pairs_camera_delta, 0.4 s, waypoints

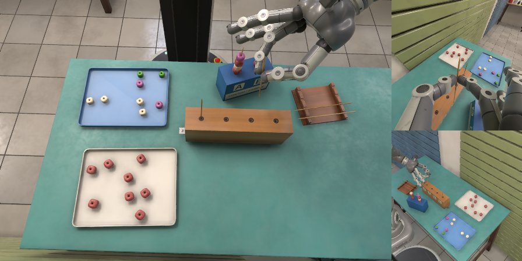R 149 -127 500, -72 60 36, -52 -80 28, 0, tips 0 -12 176, 30 108 169, 0 10 178, -30 108 169. Base. Camera 1512, 1 -37 -93

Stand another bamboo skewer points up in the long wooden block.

position x=-52 y=+22 z=+4 rotation rx=-7.3 ry=-11.4 rz=+0.7 thumb thumb_x=+0 thumb_y=+4 thumb_z=-1 index index_x=+0 index_y=+0 index_z=+0 middle middle_x=+0 middle_y=-7 middle_z=-3 ring ring_x=+0 ring_y=+0 ring_z=+0 | base forward=+0 left=+0 turn_left=+0.0
